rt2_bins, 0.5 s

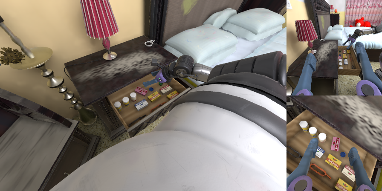R 367 -389 210, 69 16 -71, 23 -97 1, 79. L 546 70 458, -10 -99 -7, -97 8 23, 100. Camera 91 -52 649, 41 -42 -81, -72 -70 0

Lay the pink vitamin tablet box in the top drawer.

1 128 128 128 128 128 128 55 128 128 128 128 128 128 0
